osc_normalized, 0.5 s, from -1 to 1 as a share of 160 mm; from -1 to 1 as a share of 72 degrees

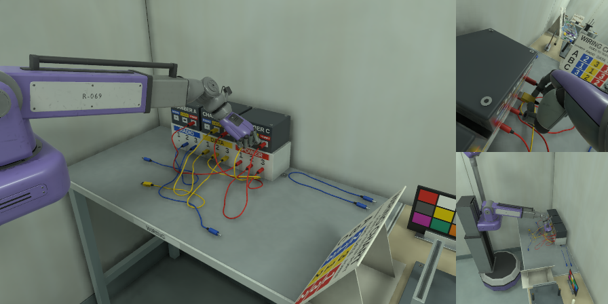R 712 -85 887, 29 9 -95, 17 -98 -5, 0, tips 18 34 104, 18 61 105, 7 32 71, -8 29 64, -17 31 57. Base. Camera -87 -808 1423, 62 63 -46, 71 -71 -2

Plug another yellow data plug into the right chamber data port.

[0.008, 0.006, 0.011, -0.021, -0.004, -0.033, 0.99, 0.000, 0.000, 0.000, 0.000, 0.000, 0.000, 0.000, 0.000, 0.000, 0.000, 0.000, 0.000, 0.000, 0.000, 0.000, 0.000, 0.000, 0.000]
